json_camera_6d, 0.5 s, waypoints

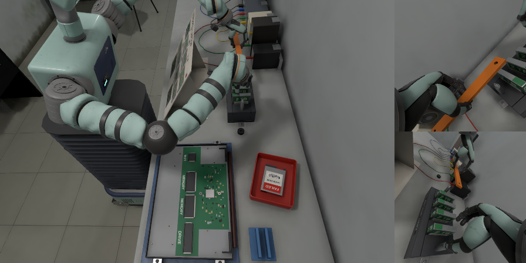R 166 -156 843, 10 57 81, 58 -70 42, 44, tips 13 11 105, 21 67 106, 5 67 105. L 172 -366 968, 10 58 81, -100 4 9, 17, tips 14 -24 104, 20 -54 105, 6 -54 106. Base. Camera 743, -9 -58 -81
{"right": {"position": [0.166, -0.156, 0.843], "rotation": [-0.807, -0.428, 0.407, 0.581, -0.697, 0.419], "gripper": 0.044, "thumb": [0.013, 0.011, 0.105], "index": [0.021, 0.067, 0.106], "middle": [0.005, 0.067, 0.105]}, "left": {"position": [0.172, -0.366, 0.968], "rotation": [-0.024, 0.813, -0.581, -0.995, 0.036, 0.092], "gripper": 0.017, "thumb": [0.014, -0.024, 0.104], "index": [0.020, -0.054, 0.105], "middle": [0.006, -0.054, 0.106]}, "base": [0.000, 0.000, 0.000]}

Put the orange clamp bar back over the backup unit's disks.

{"right": {"position": [0.165, -0.097, 0.831], "rotation": [-0.353, -0.743, 0.569, 0.930, -0.343, 0.129], "gripper": 0.044, "thumb": [0.013, 0.011, 0.105], "index": [0.021, 0.067, 0.106], "middle": [0.005, 0.068, 0.105]}, "left": {"position": [0.172, -0.267, 0.915], "rotation": [-0.025, 0.814, -0.580, -0.995, 0.036, 0.093], "gripper": 0.002, "thumb": [0.015, -0.037, 0.100], "index": [0.019, -0.049, 0.103], "middle": [0.006, -0.047, 0.103]}, "base": [0.000, 0.000, 0.000]}
